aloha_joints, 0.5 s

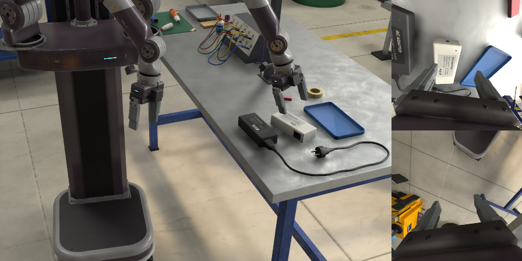R joints -50 42 26 69 -14 47 19, 390 145 127, 10 -15 -98, -65 74 -18, 79. L joints 63 45 26 76 0 14 -40, 300 657 86, 15 29 -94, -40 89 21, 88. Torso joints 749. Camera 1734 -12 955, -82 19 -54, 22 98 2
[1.097, 0.777, 0.455, 1.326, 0.000, 0.247, -0.703, 0.94, -0.874, 0.726, 0.448, 1.211, -0.243, 0.818, 0.331, 0.84, 0.749]

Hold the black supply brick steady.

[1.186, 0.578, 0.643, 1.601, -0.013, -0.330, -0.766, 0.94, -1.049, 0.744, 0.463, 1.163, -0.528, 0.731, 0.014, 0.71, 0.752]
